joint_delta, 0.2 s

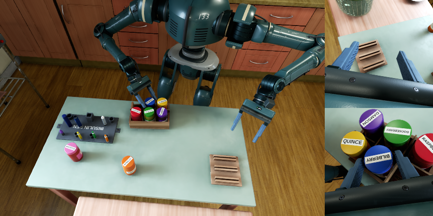R joints 25 55 -54 126 -120 45 -13, 365 -81 95, 27 69 -67, 93 -37 0, 62. L joints 100 98 -109 130 -124 40 36, 443 366 230, 75 -14 -64, -18 -98 0, 76. Torso joints 434. Base. Camera 934 245 909, -55 -24 -80, -42 91 1

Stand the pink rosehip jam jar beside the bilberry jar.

R512505510518509518514514 B500500500
